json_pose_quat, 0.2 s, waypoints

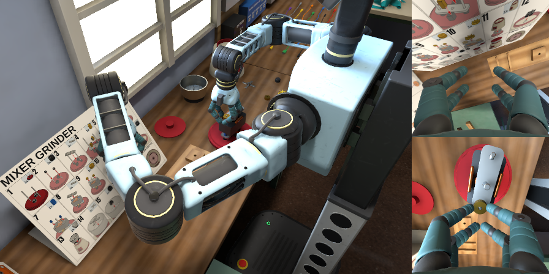R 336 9 134, 0 0 -100, -99 -16 0, 19, tips 18 -18 130, 19 17 130, -19 8 127, -19 -9 127. L 426 358 200, -1 0 -100, -23 -97 0, 43, tips 19 30 131, 19 -30 131, -19 -29 131, -19 30 131. Base. Camera -68 674 815, 42 -57 -70, -81 -58 0
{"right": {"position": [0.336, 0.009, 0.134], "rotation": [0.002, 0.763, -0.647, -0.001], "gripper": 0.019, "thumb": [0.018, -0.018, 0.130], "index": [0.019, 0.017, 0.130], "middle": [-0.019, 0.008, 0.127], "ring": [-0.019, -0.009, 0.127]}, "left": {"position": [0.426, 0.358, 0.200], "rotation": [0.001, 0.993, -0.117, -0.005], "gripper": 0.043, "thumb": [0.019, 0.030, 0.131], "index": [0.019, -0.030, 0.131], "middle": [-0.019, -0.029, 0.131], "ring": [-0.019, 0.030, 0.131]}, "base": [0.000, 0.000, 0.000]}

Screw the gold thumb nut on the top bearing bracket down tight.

{"right": {"position": [0.348, 0.007, 0.134], "rotation": [0.002, 0.503, -0.864, -0.001], "gripper": 0.004, "thumb": [0.019, -0.010, 0.128], "index": [0.019, 0.005, 0.126], "middle": [-0.019, 0.005, 0.126], "ring": [-0.019, -0.005, 0.126]}}
